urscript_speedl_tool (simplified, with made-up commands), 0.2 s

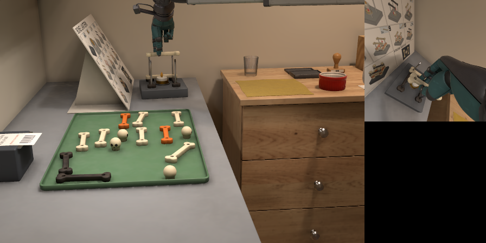R -87 274 1590, -1 100 0, -12 0 99, 9, tips 14 34 122, 24 58 122, 6 59 123, -8 28 64, -17 31 56. Base. Camera 431, -1 31 95, 100 2 0

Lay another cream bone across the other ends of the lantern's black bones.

speedl(in_tool([0.002, 0.008, 0.045, 0.00, 0.00, 0.00]), a=5)
rq_move(255)
set_thumb([0.000, 0.000, 0.000])
set_index([0.000, 0.000, 0.000])
set_middle([0.000, 0.000, 0.000])
set_ring([0.000, 0.000, 0.000])
set_little([0.000, 0.000, 0.000])
set_base([0.000, 0.000, 0.00])
